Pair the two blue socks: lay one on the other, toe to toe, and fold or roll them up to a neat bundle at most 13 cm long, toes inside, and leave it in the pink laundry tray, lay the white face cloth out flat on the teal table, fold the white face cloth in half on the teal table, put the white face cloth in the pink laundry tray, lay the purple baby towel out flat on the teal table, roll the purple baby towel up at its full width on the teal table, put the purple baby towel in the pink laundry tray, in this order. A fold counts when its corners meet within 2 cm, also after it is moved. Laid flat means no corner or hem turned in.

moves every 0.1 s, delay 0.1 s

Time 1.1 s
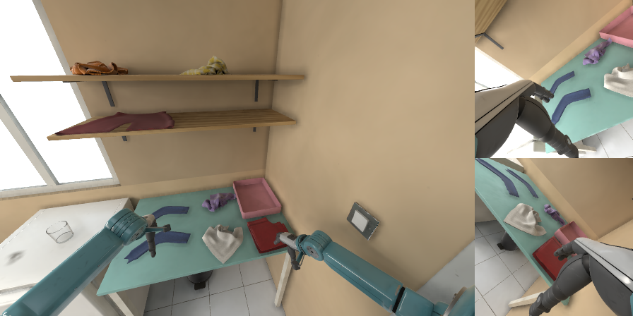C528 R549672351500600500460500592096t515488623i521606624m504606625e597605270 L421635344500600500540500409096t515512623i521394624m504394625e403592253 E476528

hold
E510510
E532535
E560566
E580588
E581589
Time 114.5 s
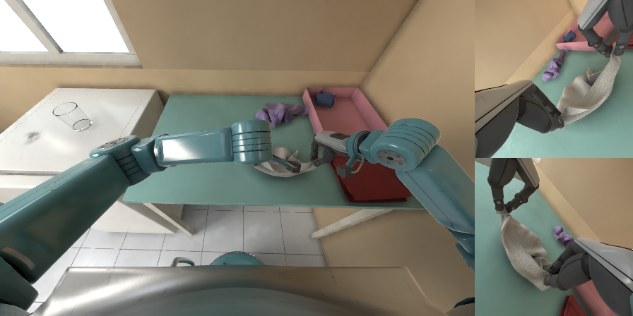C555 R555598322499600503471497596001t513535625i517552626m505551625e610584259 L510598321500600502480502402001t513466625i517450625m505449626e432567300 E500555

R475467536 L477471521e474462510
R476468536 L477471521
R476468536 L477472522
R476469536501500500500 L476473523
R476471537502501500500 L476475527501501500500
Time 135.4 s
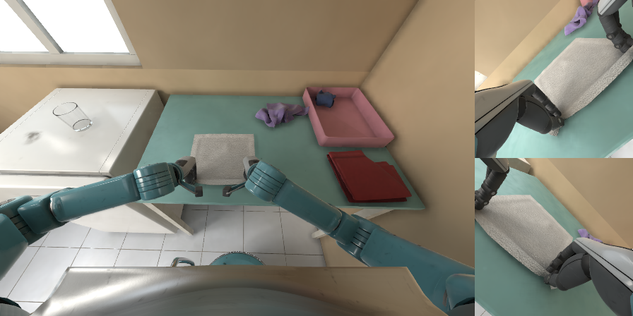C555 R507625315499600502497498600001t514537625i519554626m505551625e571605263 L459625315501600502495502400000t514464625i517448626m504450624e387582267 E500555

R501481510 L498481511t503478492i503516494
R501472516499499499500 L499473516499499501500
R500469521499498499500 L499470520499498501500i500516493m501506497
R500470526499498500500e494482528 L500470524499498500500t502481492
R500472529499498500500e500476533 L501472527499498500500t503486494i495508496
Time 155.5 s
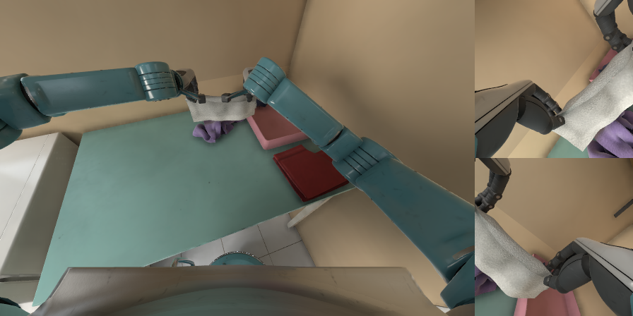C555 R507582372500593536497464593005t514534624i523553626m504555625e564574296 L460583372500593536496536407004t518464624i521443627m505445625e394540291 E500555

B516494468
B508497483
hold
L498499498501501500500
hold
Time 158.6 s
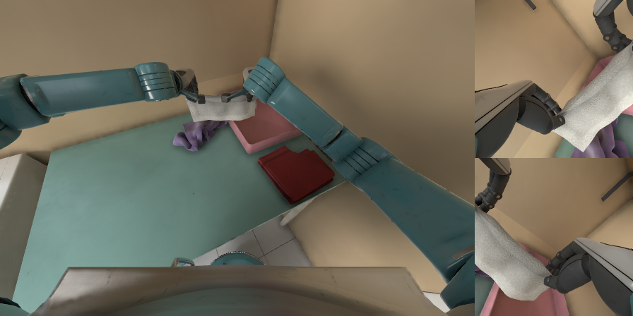C555 R507582372500593537497463593005t513534624i523553626m504555625e566574296 L460582372500593537495537407004t518464624i521443627m505445625e395540294 E500555

hold
hold
hold
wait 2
R515500518500497502500 L517500507500496501500
R529500536500493503500 L535500514500491502500
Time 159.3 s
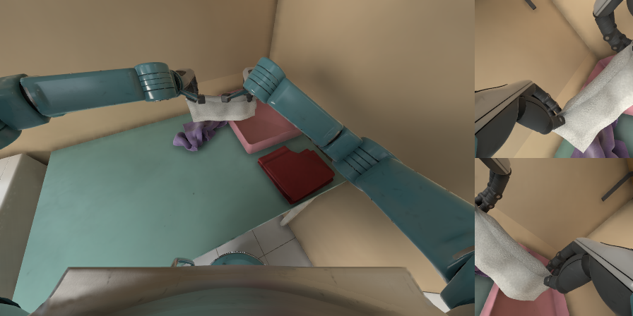C555 R508582373500593537496463593005t513534624i523553626m504555625e568573296 L460583373500593537496537407004t518464624i521443627m505445625e399540296 E500555

R538501545499492504500 L545500517500489503500
R537501545499492504500 L543500517500489503500e558498521
R535499544500492504500 L540500516500490503500
R536500543500492504500 L540500517500490503500
R535501539500493503500 L540507517500491502500
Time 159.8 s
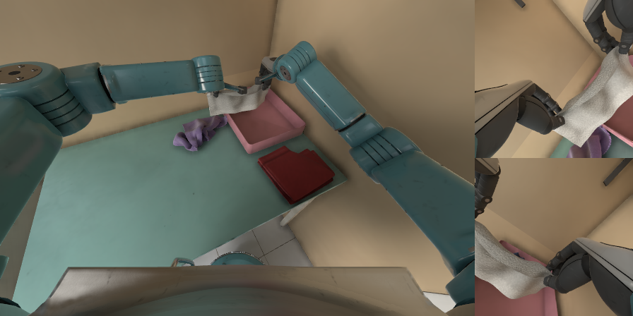C555 R526583396489593534485465592005t514534624i523553626m504555625e574565299 L482583381488593535512536408004t517464624i522443627m505445625e431541306 E500555

R531501533501494503500 L536513517500494501500
R524502524 L528520514500497501500
R518506515 L520524512
R509516506 L509522505501500500500
R503525499 L500517498
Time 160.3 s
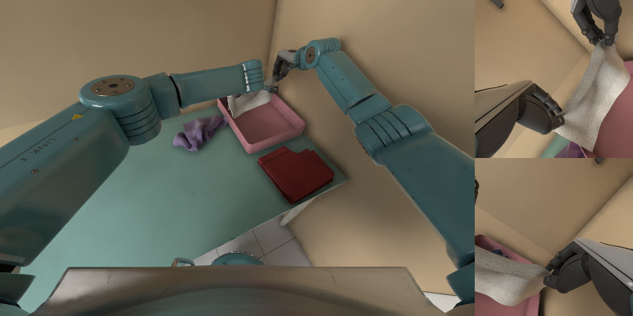C555 R539585409483593533480464591005t514534624i523553626m504555625e570558302 L497592389483593533519536409004t517464624i522443627m505445625e453547304 E500555

R501530494499500499500 L499515493499500499500
R504530490498500498500 L502516490498500498500
R511529486496500498500 L509519485496500498500
R516526482494500497500 L514521482494500497500
R517522477492500496500e522510490 L517521476491501496500
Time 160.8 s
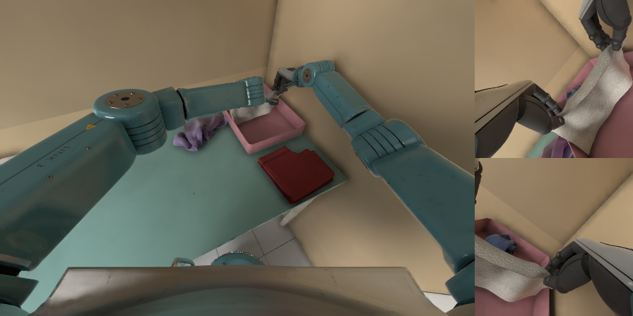C555 R542601404486595529479468593005t514534624i523553626m504555625e575567298 L500601383486595529521532407004t517464624i522444627m505445625e453552303 E500555

R516521472490500496500 L516520472490500495500
R515522470490500496500 L515521470490500495500
R514522471490500495500 L514522472491500496500
R513521475491500495500 L512521475492500496500
R511520479493500496500m500494498 L510520479493500496500
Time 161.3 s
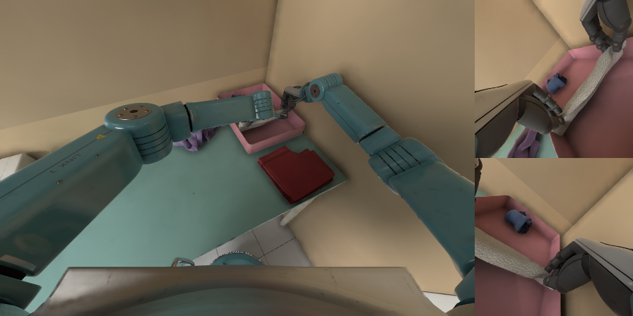C555 R551614387495599511478488597005t514533625i523552626m504554624e586572291 L509614366495599512522513403004t517464624i522444626m505446624e453558302 E500555

R508518483495500497500t503522492 L508518483494500496500
R507515487496500497500 L507516486495500497500
R504510492497500498500i497486494 L504509492
hold
Rt503523492
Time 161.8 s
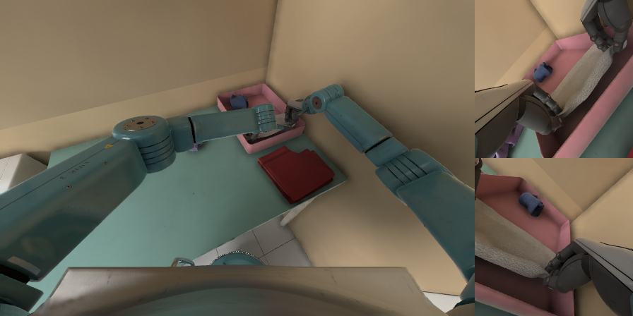C555 R554620381499600505477495597004t514533625i523551625m504554625e588575288 L512620360499600505523505403004t517464624i522444626m505446624e453562301 E500555

hold
Rm501494497
L500500500
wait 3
Rt503520493i497490495m500497498 Lt500483494i499513495m500503499
Rt502507497i498503499m500506500 Lt499496498i499501498m500494501
Rt501492499i499516501m500513500 Lt499511500i499487499m500484501
Rt501486500i499518500m500518501 Lt498516500i499486499
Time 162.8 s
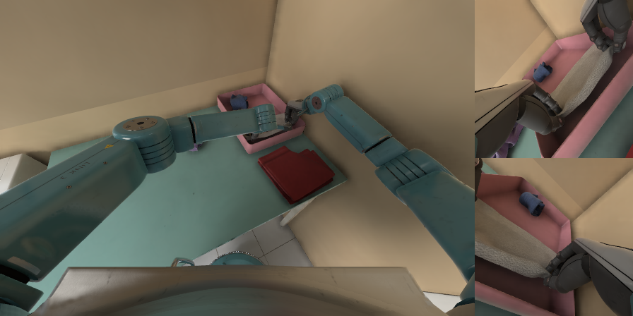C555 R554620381499600505477495597010t514533624i521557626m504559624e588575288 L512620360498600505523505403011t516466624i521440626m504440625e453562301 E500555

Rt501483500i499520499m500518500 Lt499517500i500483499m500484500
Rt500490500i500512499m500510500 Lt499510500i500490500m500492500
Rt500497500i500505500m500503500 Lt500503500i500495500
hold
Li500501500
hold
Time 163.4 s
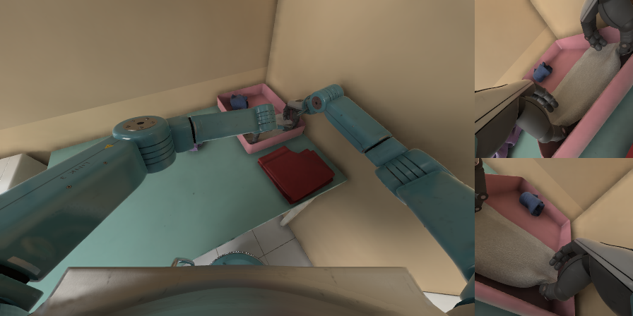C555 R554620381499600505477495597041t515519624i521575626m504574625e588575288 L512620360499600505523505403041t515481624i521425625m504425625e453562301 E500555

R500499500 L500498500
R500496500 L500496500
R500488499 L500489499
R500478498 L501478499
R500471498 L501471499
R500469499 L500469499
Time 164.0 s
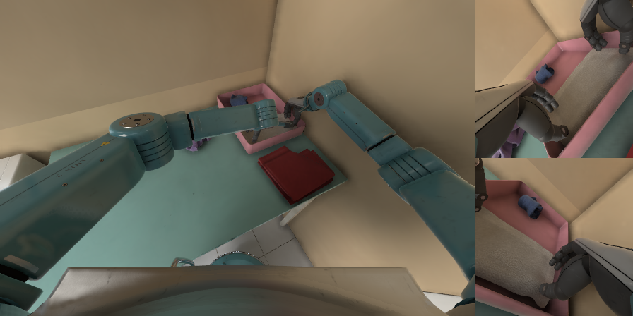C555 R554614381499600505477495597040t515519624i521575626m504574625e590572289 L512613360499600505523505403040t515481624i521426625m504425625e452558302 E500555

R500470499 L500470499
R500470498 L501469499e497484504
R499476498 L501476499e497485503
L500489499
R500498500 L500498500
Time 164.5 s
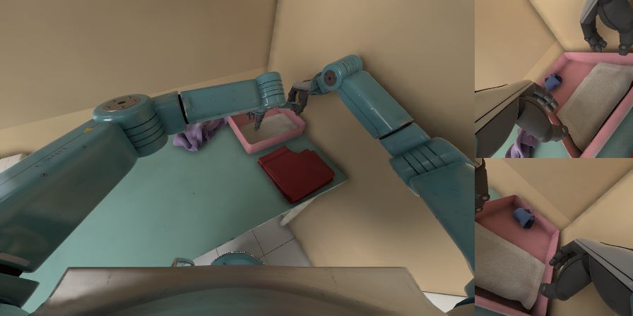C555 R554599380499600505477495597040t515519624i521575626m504574625e592568290 L512599359499600505523505403040t515481624i521426625m504425625e450551304 E500555

hold
hold
R483491499501500500500t500505500i500495500m500496500 L481492498500501500500t500495500i500505500m500505500
R467483498503500501500 L461486496501503500500
R459482495505500502500t500501500i500498500m500499500 L449489493502504500500t500499500i500501500m499500500
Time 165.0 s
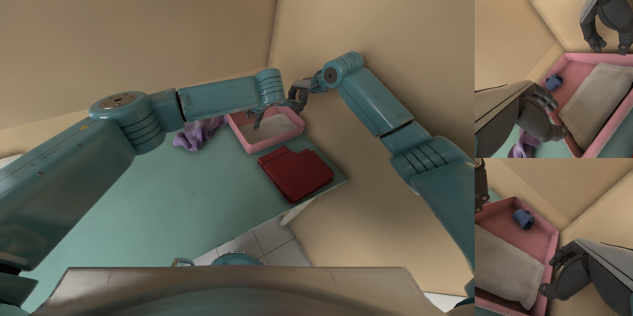C555 R549597380499600506477493597036t515521624i521572626m504573625e589567292 L507597359498600505521505402036t515479624i521428625m504428625e441551305 E500555

R463487493507499502500t500506499i500497499m500499500e493503502 L449495490502505500500t500494499i500503499m500501499e441499497
R466490492508499502500t500501500i500499500m500498500e494504501 L450498488501506500500t500499500i500501500m500501500e441498492
R465490492508500502500t500504500i500496500m500498500 L450499488501506500500t500496500i500503500e443499488
R463490492508500502500t501508498i500493499m500497499 L449499489502506500500t501491498i500506499m500504499e445499483
R467490493507499502500t500499500i501500500m500499500 L453499490502506501500t500501500i500499500m500501500
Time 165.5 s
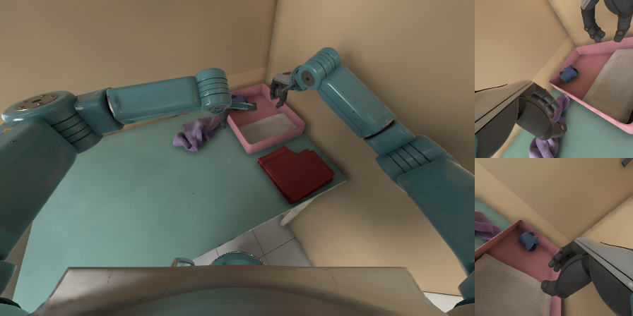C555 R529590376495598520477480595028t515526624i521568625m504570625e584570293 L480594353500600509511509401028t515474624i521432625m504430625e410550300 E500555

R480494496505499501500i500503500 L471499493i500498500
R493499498
L500501500499501500500
hold
R500500500
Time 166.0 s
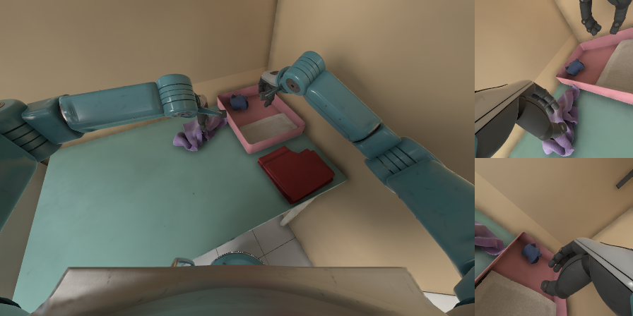C555 R522588375494597525477474594030t515525624i521570625m505569625e582571293 L469594351500599511506511401029t515475624i521431625m504431625e401550296 E500555

B500500501
B502496510
B507489525
B511482541
B515476554
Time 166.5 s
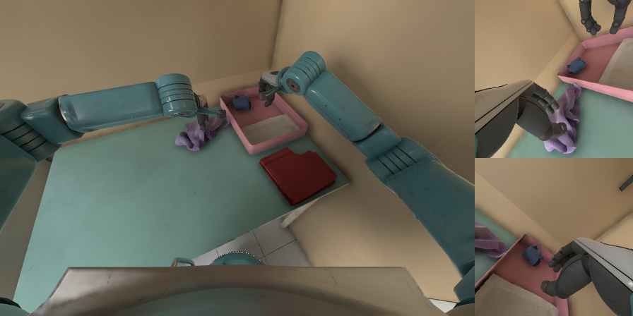C555 R522587375494597525477474594030t515524624i521570625m505569625e582571296 L470594351500599511506511401030t515476624i521431625m504431625e401550296 E500555

B517473562
B518473564
B517475560
L500500500 B514479550
B509484536
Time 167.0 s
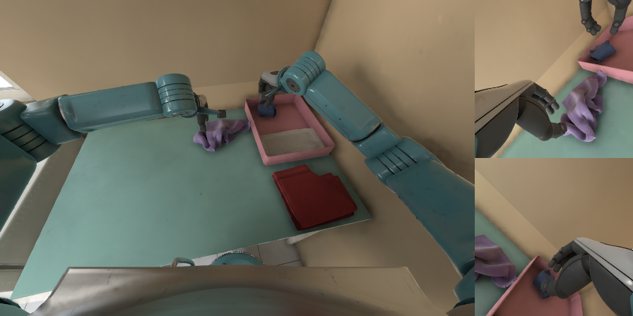C555 R522588375494597525477474594030t515524624i521570625m505569625e582571295 L470594351500599511506511401030t515476624i521431625m504431625e401550295 E500555

B505491520
hold
hold
hold
hold
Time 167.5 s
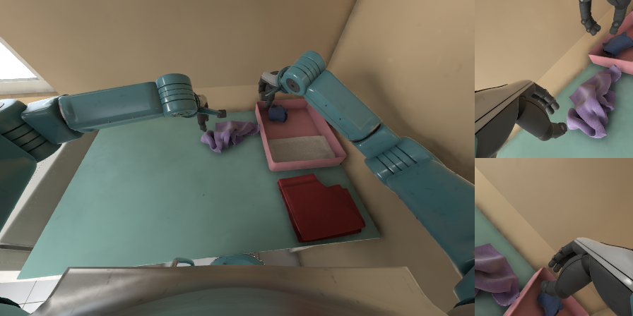C555 R522587375494597525477474594030t515524624i521570625m505569625e582571293 L470594351500599511506510401030t515476624i521431625m504431625e402550296 E500555

hold
hold
R506502503499501500500t500498500i500502500m500502500 L505506519
R512505505498503500500 L510513538
R515507507498503500500 L512516547
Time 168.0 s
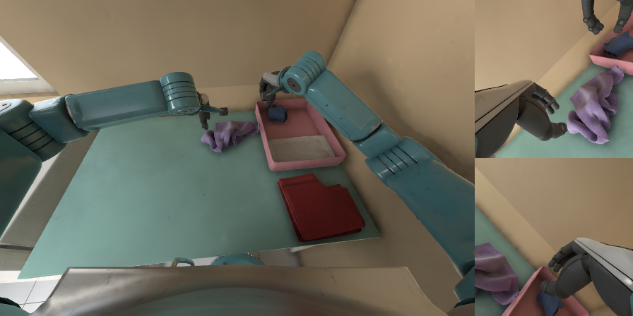C555 R525588376494597524479475594032t515523624i521571625m504570625e583571293 L472597359500599510506510401030t515476624i521431625m504431625e406552299 E500555

R514506507498503499500 L511516547t500502500i500498500m500498500
R514505506497503499500 L511518545500500500500e534504510
R513505505498503500500 L512523542499500500500m500498500e537504509
R509504504499502500500 L511528534495501500500e540506507
L510533526490502499500
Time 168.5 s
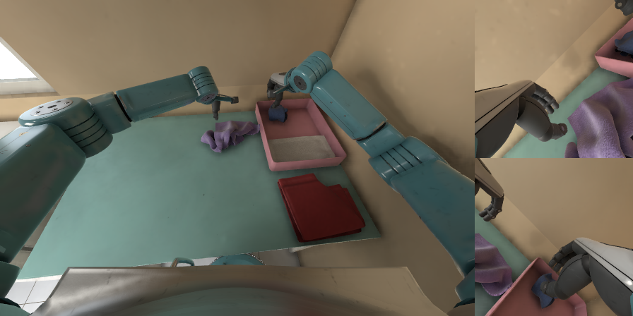C555 R531591379496598521483479596033t515523624i521572625m504571625e584570293 L478608381499600505506505400033t515477624i521429625m504429625e426554304 E500555

L507533518491502499500
L505530511494502499500
L503526505497501500500
L501523502
L500516500
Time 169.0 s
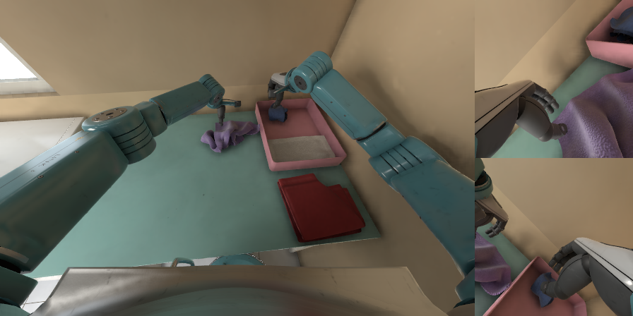C555 R531591379496598521483479596033t515523624i521572625m504571625e584570293 L480623386500600494503494400033t515477624i521429625m504429625e444559303 E500555

L500507500
hold
hold
hold
L500501500
L500502500i500499500
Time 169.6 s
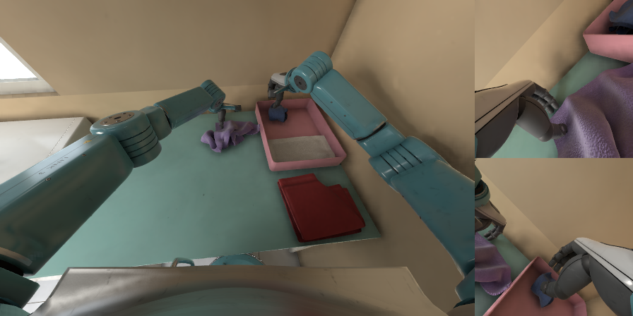C555 R531591379496598521483479596033t515523624i521572625m504571625e584570293 L480625386500600495503495400034t515477624i521429625m504429625e444560303 E500555

L500503499t500496500i500504500m500505500
L500503498
L500504497
R500500500 L500504496t500496500i500504500m500505500
L500503496i500504500m500505500
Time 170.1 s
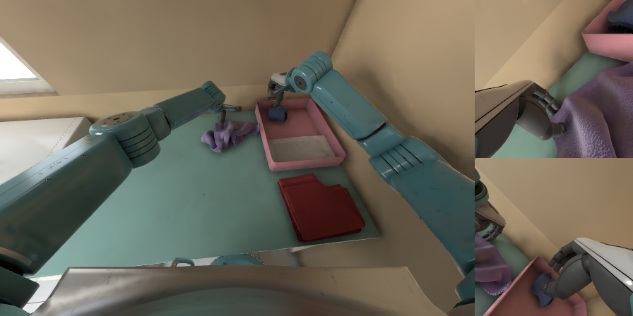C555 R531591379496598521483479596033t515523624i521572625m504571625e584570293 L480625385500600495503495400024t515473624i521433625m504435625e443561303 E500555

L500504496t501497500m500505500
L500504496t501497500i500504500m500505500
L500504496i500504500m500505500
L500504497t500498501i500504500m500505500
Lt500498501i500504500m500505500
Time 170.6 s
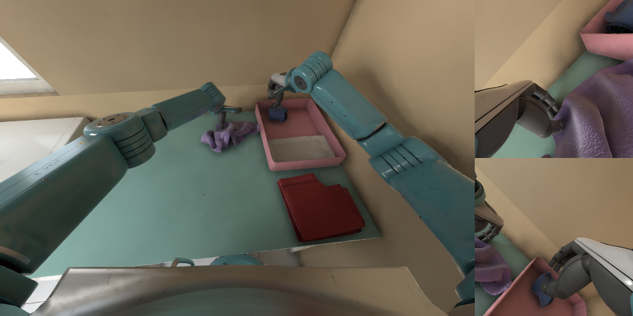C555 R531591379496598521483479596033t515523624i521572625m504571625e584570293 L481625384500600495503495400013t515468624i521438625m504442625e441561303 E500555

L500504498t501498501i500504500m500505500
Lt501496500i500504500m500505500
Lt501496500i500504500m500505500
L499504500t501495500i500505500m500506500
Lt501499500i500505500m500506499
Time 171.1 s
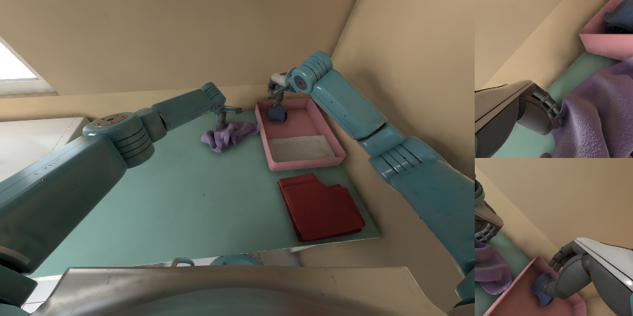C555 R531591379496598521483479596033t515523624i521572625m504571625e584570293 L481625384500600495503495400005t514466625i521444625m504448626e440561303 E500555

L499504500t501500500i500505500m500506499
Li500506500
Li500506499
Lt501497500
Lt502488497i499505498m501505497
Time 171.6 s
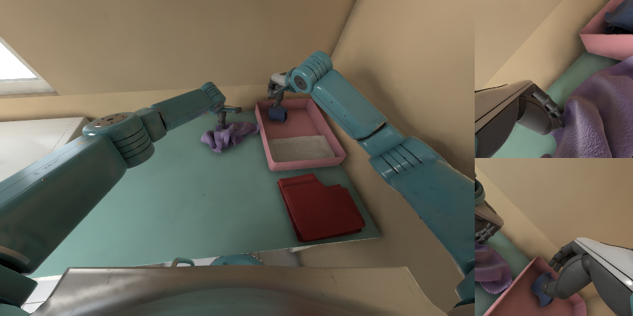C555 R531591379496598521483479596033t515523624i521572625m504571625e584570293 L481625384500600495503495400002t514467625i521450626m504451627e440561303 E500555

Lt502480494i499510496m501508496
Lt503476491i498513494m501510495
hold
hold
hold
L491495498m500509495
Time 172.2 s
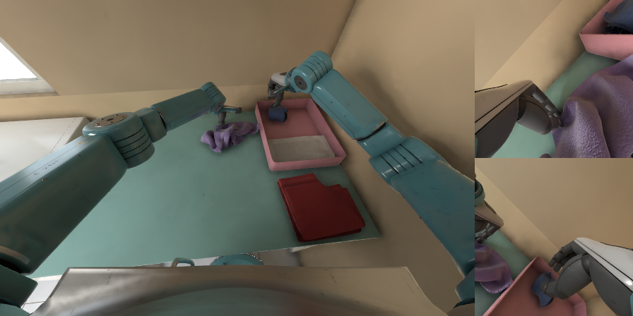C555 R531591379496598521483479596033t515523624i521572625m504571625e584570293 L480625383500600495503495400000t513466625i517450625m505451627e440561303 E500555

L483487497
L477486496
L474492495
L471497495
L473499495
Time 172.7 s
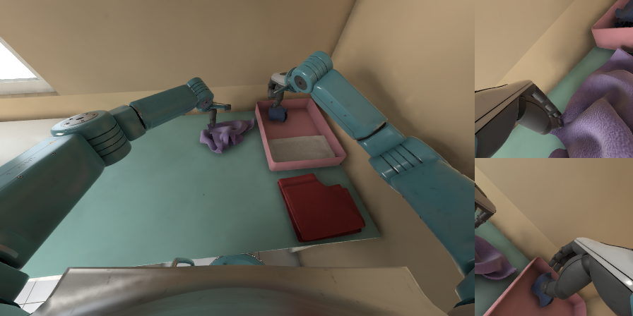C555 R531591379496598521483479596033t515523624i521572625m504571625e584570293 L468621381500600495503495400000t513466625i517450625m505451627e424560302 E500555

L483500496
hold
hold
hold
hold
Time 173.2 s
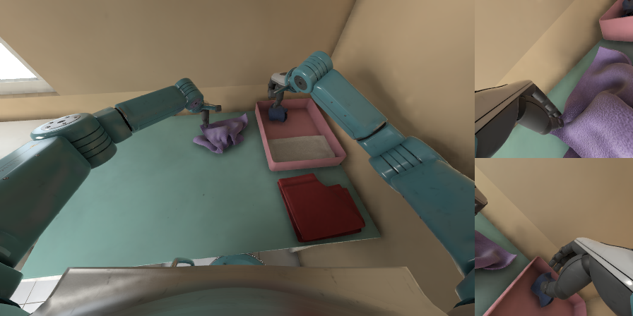C555 R531591379496598521483479596033t515523624i521572625m504571625e584570293 L464621380500600495503495400000t513466625i517450625m505451627e420560301 E500555

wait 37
L504500501 B500501502
L511500502500501500500 B500503506
L519499502500503500500 B500506510
L524500503500503500500 B500508514
L529500503500503500500 B500509517
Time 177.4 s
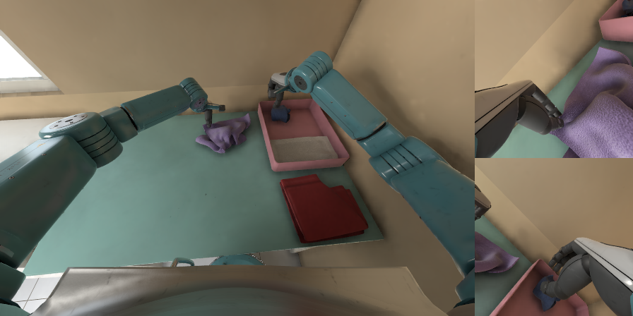C555 R531591379496598521483479596033t515523624i521572625m504571625e583570293 L470620381500600495501495400000t513466625i517450625m505451627e426560302 E500555

L532500503500504500500e529496504 B500510519
L533500503500504500500e531495502 B500510519
L531499502501504500500e530497501 B500509518
L528500501501503500500e527498499 B500508516
L522500501500502500500 B500507513
